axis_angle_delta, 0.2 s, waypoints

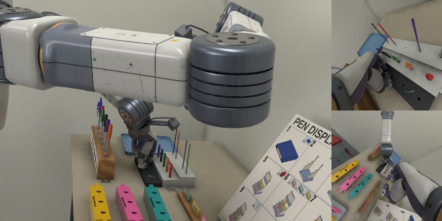R 453 -277 1033, 0 0 -100, 41 91 0, 3, tips 17 34 106, 18 61 108, 6 43 74, -10 40 66, -21 39 59. L 600 -26 788, 0 0 -100, -89 -46 0, 5, tips 17 -32 107, 18 -61 108, 6 -43 74, -10 -40 66, -21 -40 59. Camera -258 -826 1245, 73 64 -23, 68 -73 13

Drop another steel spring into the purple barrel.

right position: 0.0 0.0 0.0; gripper: 0.3; thumb: 0.0 0.0 0.0; index: 0.0 0.0 0.0; middle: 0.0 0.1 0.0; ring: 0.0 0.0 0.0; little: 0.0 0.0 -0.1
left position: 0.0 0.0 -0.1; rotation: -0.71 -0.23 -0.66 0.1; gripper: 0.0; thumb: 0.0 -0.5 0.0; index: 0.0 0.5 0.0; middle: 0.0 0.0 -0.1; ring: 0.0 0.0 0.0; little: 0.0 0.0 0.0
